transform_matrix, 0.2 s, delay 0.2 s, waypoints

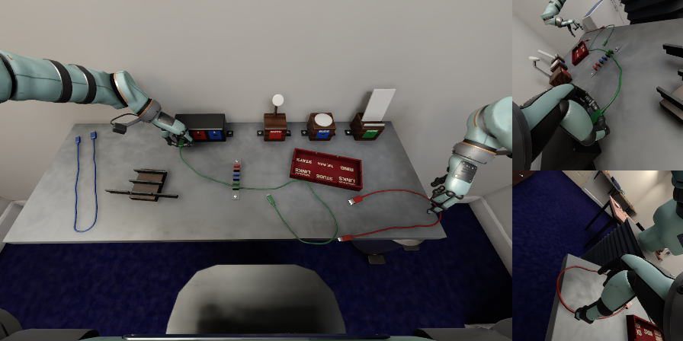R 347 -448 52, 0 0 -100, -86 51 0, 49, tips 13 -3 104, 13 81 105, 5 36 63. L 524 227 31, -8 2 -100, 5 100 2, 4, tips 15 -28 91, 15 -52 91, 5 -38 53. Base. Head 0 50. Camera 155 -1 514, 50 0 -86, 0 -100 0
right matrix: -0.512 -0.859 0.001 0.347 -0.859 0.512 -0.004 -0.448 0.003 -0.003 -1.000 0.052; gripper: 0.049; thumb: 0.013 -0.003 0.104; index: 0.013 0.081 0.105; middle: 0.005 0.036 0.063
left matrix: -0.995 0.053 -0.083 0.524 0.051 0.998 0.021 0.227 0.084 0.017 -0.996 0.031; gripper: 0.004; thumb: 0.015 -0.028 0.091; index: 0.015 -0.052 0.091; middle: 0.005 -0.038 0.053
base: 0.000 0.000 0.000
head: -0.002 0.871

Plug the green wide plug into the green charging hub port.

right matrix: -0.516 -0.857 0.003 0.346 -0.857 0.516 -0.002 -0.447 0.000 -0.004 -1.000 0.052
left matrix: -0.995 0.053 -0.082 0.526 0.051 0.998 0.023 0.228 0.083 0.019 -0.996 0.030; gripper: 0.000; thumb: 0.018 -0.050 0.075; index: 0.020 -0.031 0.076; middle: 0.005 -0.037 0.054
base: 0.000 0.000 0.001
